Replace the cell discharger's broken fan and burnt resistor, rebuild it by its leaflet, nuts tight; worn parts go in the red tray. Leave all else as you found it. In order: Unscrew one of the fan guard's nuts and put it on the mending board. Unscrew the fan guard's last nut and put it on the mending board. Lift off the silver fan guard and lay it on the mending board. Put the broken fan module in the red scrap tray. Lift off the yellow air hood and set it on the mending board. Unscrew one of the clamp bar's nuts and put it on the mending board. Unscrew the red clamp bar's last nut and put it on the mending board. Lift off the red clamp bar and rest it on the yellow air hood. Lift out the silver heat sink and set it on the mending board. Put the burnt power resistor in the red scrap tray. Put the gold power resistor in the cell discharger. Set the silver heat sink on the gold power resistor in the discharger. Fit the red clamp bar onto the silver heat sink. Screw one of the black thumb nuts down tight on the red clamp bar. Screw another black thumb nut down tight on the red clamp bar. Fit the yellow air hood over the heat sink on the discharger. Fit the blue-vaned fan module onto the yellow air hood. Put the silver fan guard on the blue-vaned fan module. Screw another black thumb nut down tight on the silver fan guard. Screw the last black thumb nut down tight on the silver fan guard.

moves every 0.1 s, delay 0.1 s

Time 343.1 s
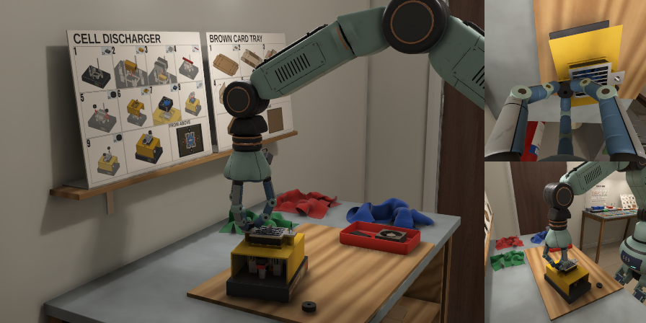C511 R501589540500600500544500410020t500482645i517508645m485510645e573493504

R500499500500559499500
R500500500500559499500t500512494
R500500500500560500500
R500499500500559500500
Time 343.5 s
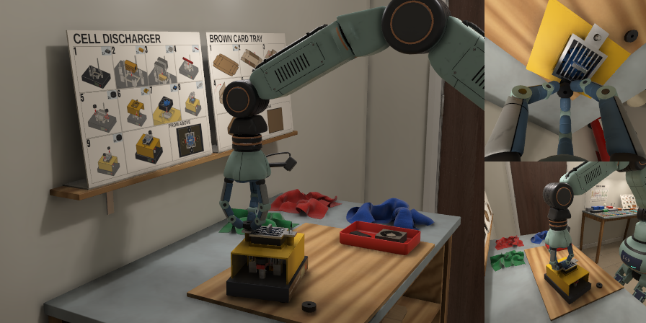C511 R501589540500600500458500409020t500482645i516508645m485509645e573493504

R500499500500560499500
R500500500500560499500
R500500500501559500500
R500499500501559500500
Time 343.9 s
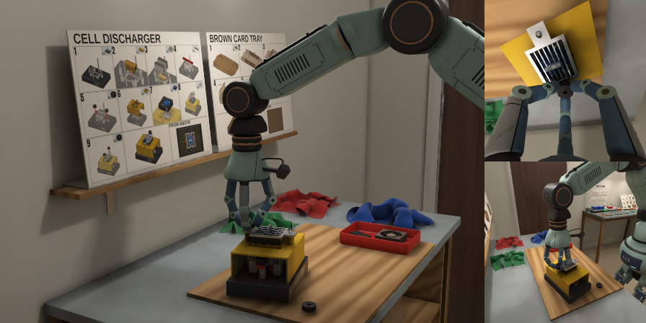C511 R501589540500600500401500487020t500482645i516508645m485509645e573493504

R500499500500559500500
R500500500500559500500
R500500500500560500500
R500499500500560500500
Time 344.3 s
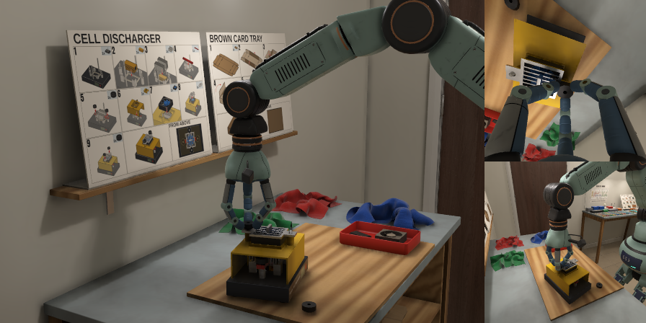C511 R501589540500600500419500559020t500482645i516508645m485509645e573493504

R500499500500559500500
R500500500500559500500i483494491m515489491
R500500500500560500500
R500499500500560500500
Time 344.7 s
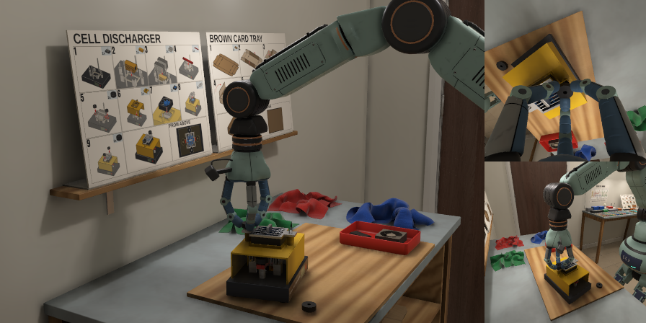C511 R501589540500600500506500600020t500482645i516509645m484509645e573493504

R500499500500559499500
R500500500500560499500
R500500500500560500500
R500499500501560500500t500509496i487495494m512492493
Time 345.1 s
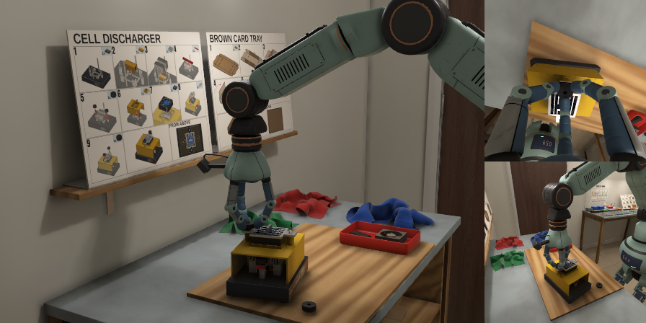C511 R501589540500600500581500558020t500482645i515509645m484509646e573493504

R500499499501559500500t500503499i496498498m504497498
R500500499500556500500t500499500i501500500m499500500
R500500500500535500500t500497500i503501500m497501500
R500500500500508500500t500496500i502502500m497501500
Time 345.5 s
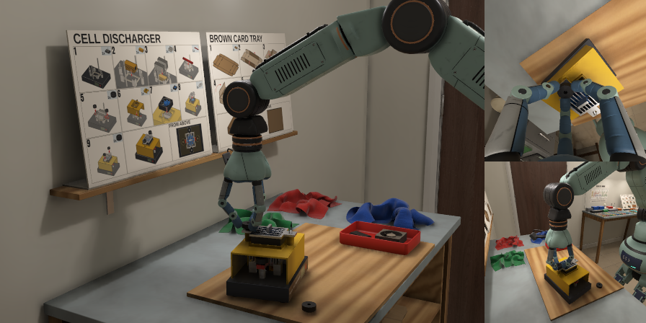C511 R501589540500600500599500487022t500481646i517509646m484510646e573493504

R500500499500478500500
R500500500500453500500t500499500
R500500500500443500500t500499500i502501500m498501500
R500500500500441500500t500498500m498502500
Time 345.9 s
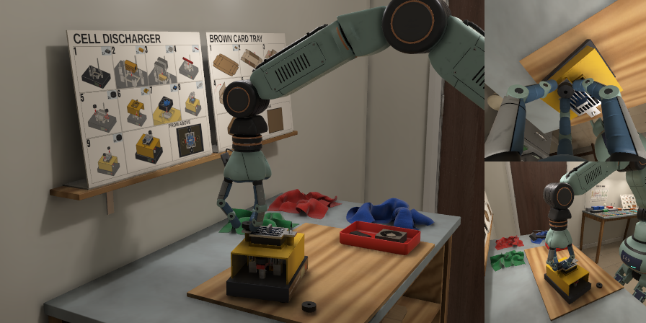C511 R501589540500600500597500523028t500477646i519511646m481511646e573493504

R500500500500441500500t500498501i502501501m498502501
R500500500500441500500t500498501i502501501m498501501
R500500500499441500500
R500500500499441500500
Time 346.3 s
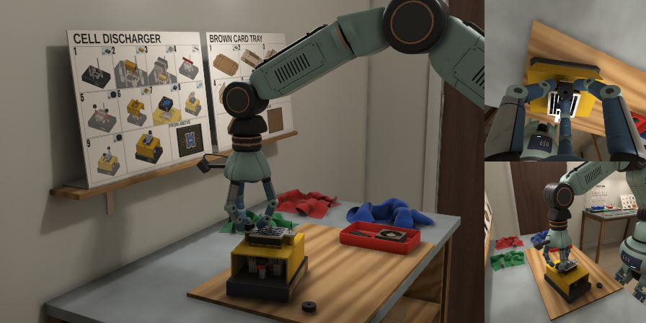C511 R501589540500600500544500590033t500475646i521512647m478512647e573493504

R500500501500442501500
R500500500500440501500
R500500500500441500500
R500500500500441500500
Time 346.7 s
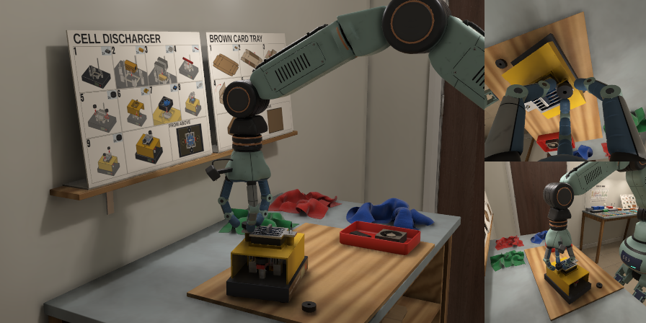C511 R501589540500600500458500591034t500475647i522512647m478512647e573493504

R500500500499441500500
R500500500499441500500
R500500500500441500500
R500500500500442500500
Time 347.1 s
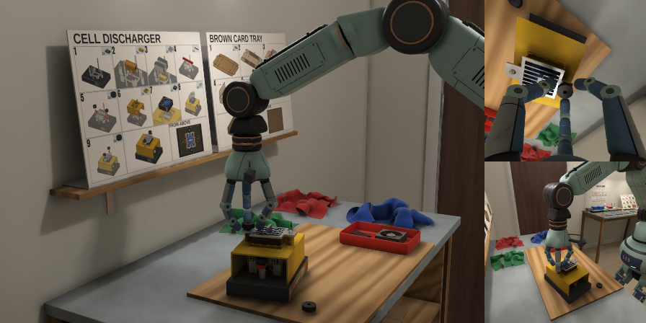C511 R501589540500600500403500526034t500475647i522512647m478512647e573493504

R500500500500441500500
R500500500500441501500
R500500500500441501500
R500500500500441500500
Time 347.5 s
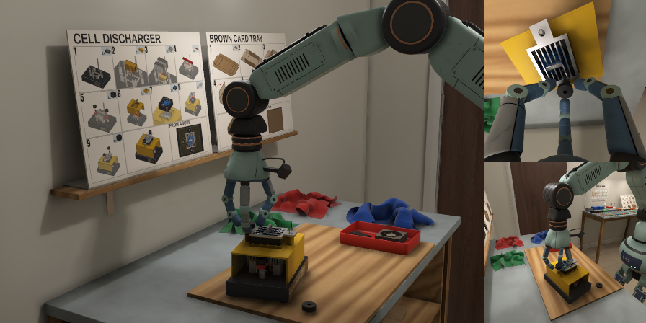C511 R501589540500600500419500441034t500475647i522512647m478512647e573493504

R500500500500441500500
R500500500500442500500
R500500500500441500500
R500500500500441500500t500505500i495498500m505498500
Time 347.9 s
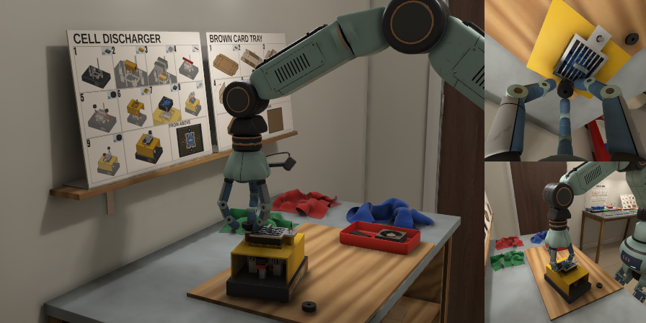C511 R501589540500600500494500400034t500475647i522512647m478512647e573493504

R500500500500441500500
R500500500500444501500t500505500i495497500m505498500
R500500500500465501500
R500500500500488500500t500504498i494496497m506496497
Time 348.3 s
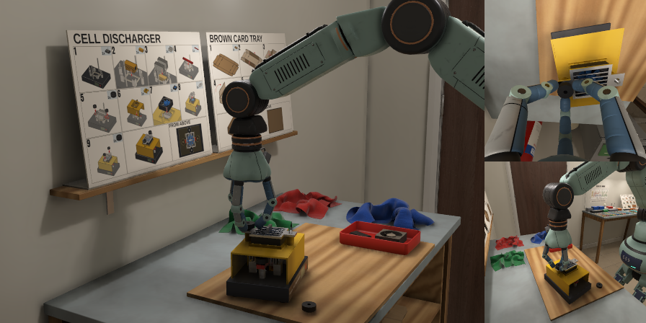C511 R501589540500600500569500427025t500480647i518511647m483510647e573493504

Rt500509495i488493493m512493493
Rt500510495i487492493m513493493
R500499500500504500500
R500499500500525500500t500509496i487492493m513493493
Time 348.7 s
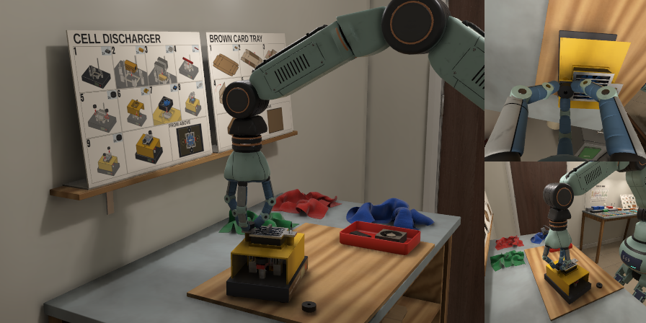C511 R501589540500600500572500430021t500481645i516509646m484509646e573493504

R500499500500547500500t500510496
R500499500500557500500i485493492m514492492
R500499500500560500500t500512495i483492491m515491492
R500499500500560499500t500513494i482491490m516490491
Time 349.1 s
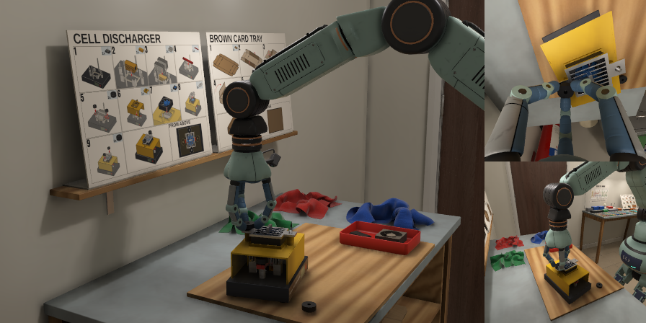C511 R501589540500600500523500403021t500482646i517509646m485509646e573493504

R500499499500559499500
R500499499500559500500i482492490
R500499499500559500500
R500499499500559500500
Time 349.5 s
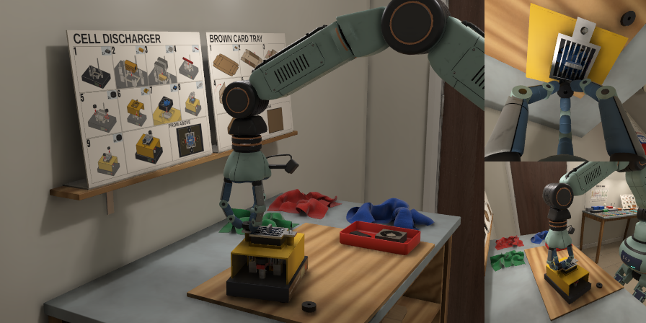C511 R501589540500600500430500429020t500482646i516508646m485509646e573493504

R500499500500559500500
R500499500500560500500
R500499499500559499500
R500499499500559499500
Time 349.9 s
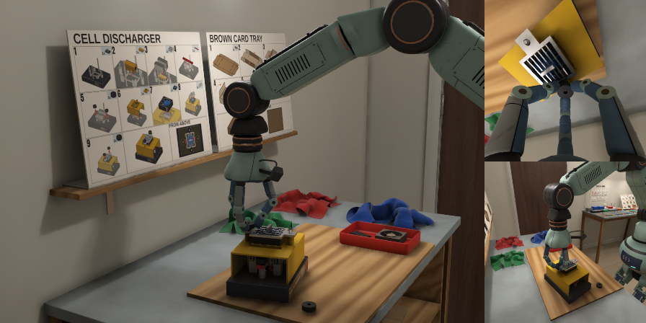C511 R501589540500600500400500497020t500482646i516509646m485509646e573493504

R499499500500559500500
R500499500500559500500
R500499500500558500500
R499499500501560500500
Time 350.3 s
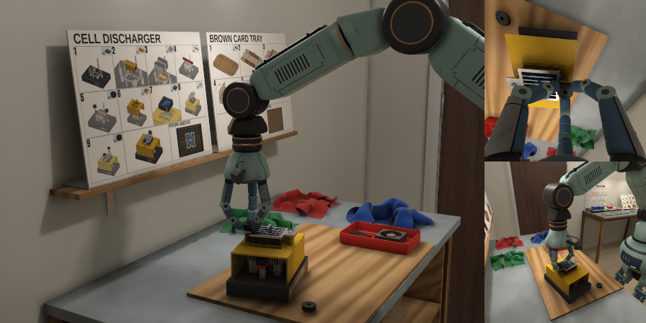C511 R502589540500600500444500583020t500482646i516509646m485509646e573493504

R500499500501559500500
R500499500500560500500
R500499500500558500500
R500499500500559500500
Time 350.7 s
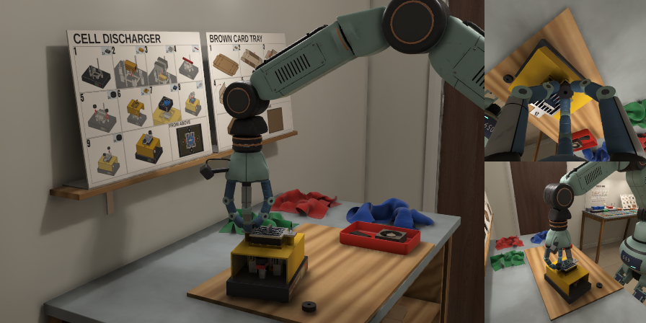C511 R501589540500600500528500596020t500482646i516509646m484509646e573493504

R500499500500560500500
R500499500500560499500
R500499500500558499500t500510495i486494493m512492493
R500499500501559500500t500503499i495498498m504497498
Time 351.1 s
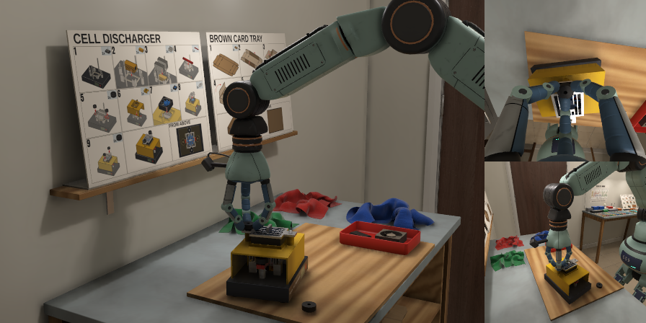C511 R501589540500600500592500540020t500482646i516509646m485509646e573493504

R500499500501556500500t500499500i501500500m499501500
R500499500500535500500t500497500i503501500m498502500
R500500500500508500500t500496500i503502500m496502500
R500500500500478500500m497501500
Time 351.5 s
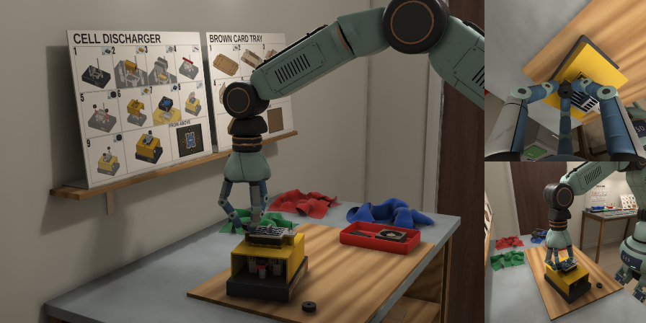C511 R501589540500600500598500478024t500480646i518509646m483510646e573493504

R500500500500454500500i502502500m497501500
R500500500500443500500t500498500i502502500m498501500
R501500500500440500500
R501500500500441500500m499501500
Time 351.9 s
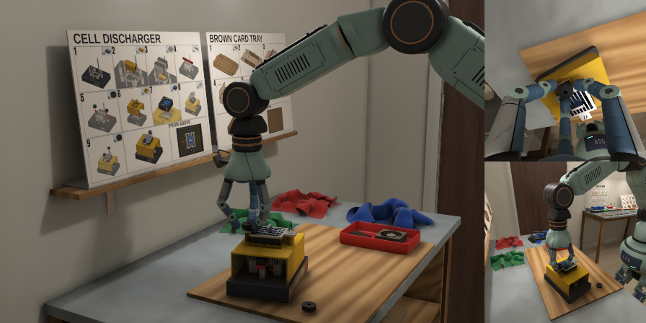C511 R501589540500600500590500544032t500476646i521512646m479512646e573493504

R500500500499441500500
R500500500499441500500i501500500
R500501500500441501500t500499500
R500500500500441501500
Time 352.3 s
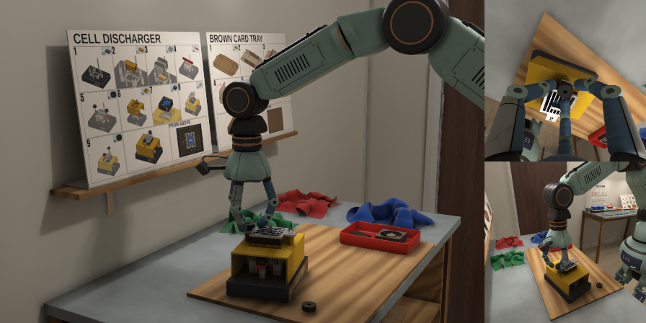C511 R501589540500600500524500597033t500475646i522512646m479513646e573493504

R500500500500441500500
R500500500500441500500
R500500500500441500500
R500500500500441500500
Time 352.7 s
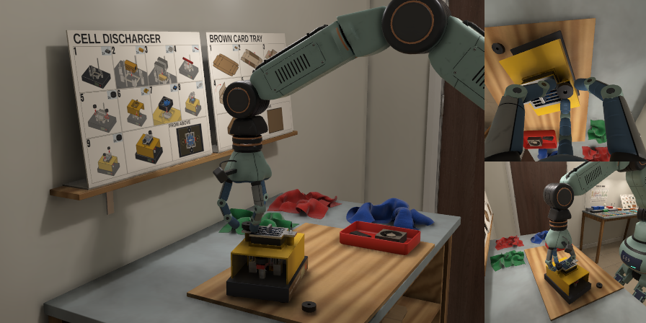C511 R501589540500600500439500580034t500474646i522512646m479513646e573493504

R500500500499441500500
R500500500499440500500
R500500500500441500500
R500500500500442500500
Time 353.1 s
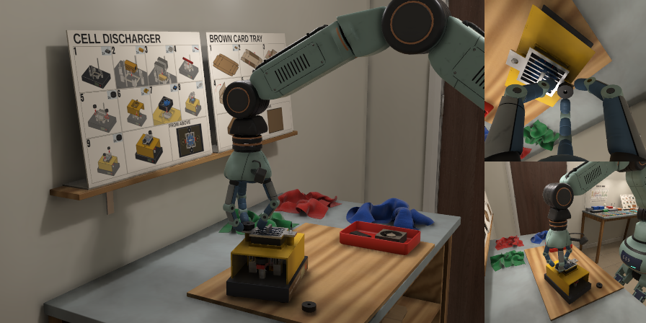C511 R501589540500600500401500514034t500474646i522512646m479513646e573493504

R500500500500442500500
R500500500500440501500
R500500500500440501500
R500500500500441500500
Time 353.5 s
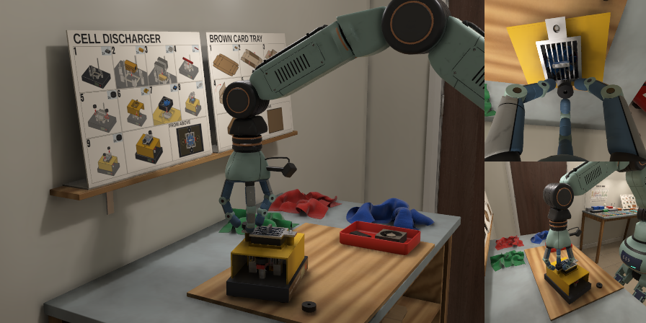C511 R501589540500600500434500425034t500474646i522512646m479513646e573493504

R500500500500442500500
R500500500500440500500
R500500500500440500500t500504500i496498500m503498500
R500500500500442500500
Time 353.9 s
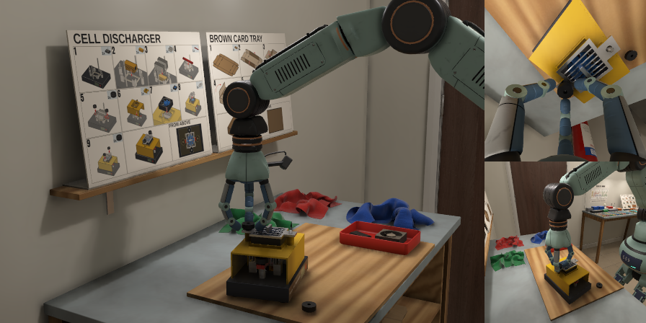C511 R501589540500600500516500401034t500475646i522512646m479513646e573493504

R500500500500445500500m503498500
R500500500500465500500t500504500i496498500m503498500
Ri496498500m503498500
Rt500504500m503498500
